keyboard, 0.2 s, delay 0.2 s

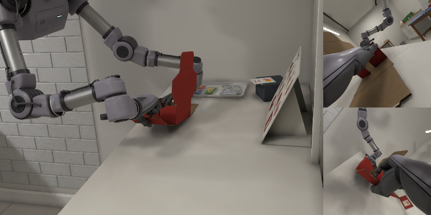R -78 500 1293, 31 83 47, 27 -55 79, 13, tips 14 27 124, 22 66 126, 5 44 74, -11 40 66, -27 38 59. L 11 594 1567, -19 81 -56, 38 59 72, 29, tips 56 -104 74, 30 -143 97, 5 -153 102, -20 -144 97, -44 -123 85. Base. Camera 588, -3 34 94, 100 8 0

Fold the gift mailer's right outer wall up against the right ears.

R> a8 r6 s8 i1 l1 x1 thumb 1 0 0 L> x2 little 0 -1 -1
